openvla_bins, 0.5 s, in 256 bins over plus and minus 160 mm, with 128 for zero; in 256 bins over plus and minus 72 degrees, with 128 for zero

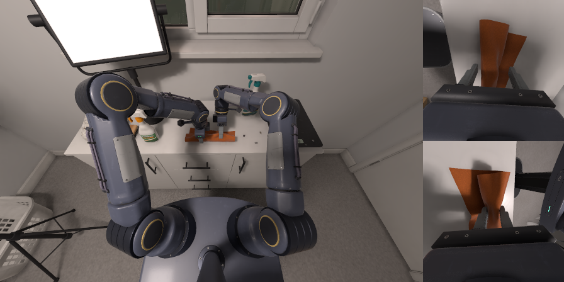R 51 -33 778, -1 89 46, 0 46 -89, 26. L -55 -34 774, -1 38 92, -1 -92 38, 70. Base. Head 0 56. Camera 663, 0 -56 -83

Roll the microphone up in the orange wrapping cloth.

128 126 128 109 128 127 55 129 131 130 146 129 128 139 128 128 128 128 128
